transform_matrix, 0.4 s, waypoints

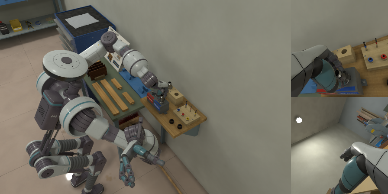R 110 -775 450, 2 -99 16, -97 2 23, 119, tips 21 -14 152, 30 130 154, 6 130 154. L 658 -268 117, 0 0 -100, -97 -24 1, 21, tips 22 -36 153, 34 -77 154, 9 -78 154. Camera -142 -1095 1217, 45 57 -69, 78 -63 -1
right matrix: 0.227 -0.974 0.021 0.110 0.159 0.015 -0.987 -0.775 0.961 0.227 0.159 0.450; gripper: 0.119; thumb: 0.021 -0.014 0.152; index: 0.030 0.130 0.154; middle: 0.006 0.130 0.154
left matrix: 0.238 -0.971 -0.004 0.658 -0.971 -0.238 -0.003 -0.268 0.002 0.005 -1.000 0.117; gripper: 0.021; thumb: 0.022 -0.036 0.153; index: 0.034 -0.077 0.154; middle: 0.009 -0.078 0.154

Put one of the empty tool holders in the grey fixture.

right matrix: 0.226 -0.974 0.021 0.109 0.159 0.016 -0.987 -0.775 0.961 0.227 0.159 0.450; middle: 0.006 0.130 0.155
left matrix: 0.238 -0.971 -0.004 0.658 -0.971 -0.238 -0.003 -0.267 0.002 0.005 -1.000 0.110; gripper: 0.006; thumb: 0.022 -0.055 0.147; index: 0.032 -0.068 0.151; middle: 0.008 -0.068 0.150
